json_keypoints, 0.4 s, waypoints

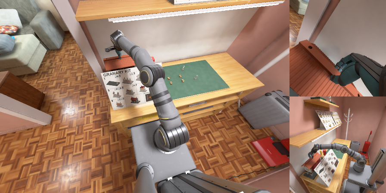R 687 158 251, 2 2 -100, 100 0 2, 17, tips 12 25 104, 18 54 105, 3 55 105. Base. Head -15 58. Camera 8 142 717, 51 -14 -85, -26 -97 0
{"arm": {"points": [684.6, 156.4, 370.9, 668.3, 158.4, 250.6, 705.1, 158.5, 251.2], "thumb": [12.3, 25.5, 104.2], "index": [17.8, 54.5, 105.3], "middle": [2.9, 55.3, 104.6]}, "base": [0.0, 0.0, 0.000], "head": [-0.261, 1.011]}

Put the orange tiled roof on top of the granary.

{"arm": {"points": [681.8, 154.0, 366.5, 674.3, 156.4, 246.3, 696.2, 155.9, 246.9], "thumb": [14.7, 44.4, 97.2], "index": [17.3, 41.7, 101.1], "middle": [3.1, 49.7, 102.3]}, "base": [0.0, -0.2, 0.000]}
